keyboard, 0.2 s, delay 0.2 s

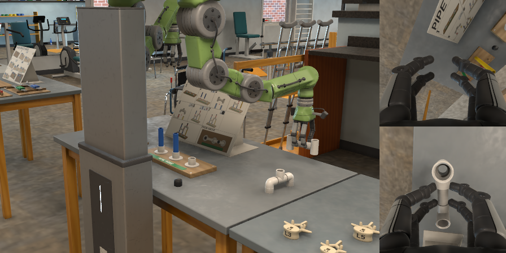R 437 526 1703, 1 100 0, -60 1 -80, 20, tips 18 -17 146, 18 19 146, -18 18 146, -18 -18 146. L -81 282 2188, 0 100 0, -35 0 -94, 32, tips 18 24 146, 18 -24 147, -18 -25 147, -18 24 146. Base. Camera 1467, 0 26 97, 100 0 0

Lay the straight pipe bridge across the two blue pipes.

R> a23 r34 w19 x15 L> x1
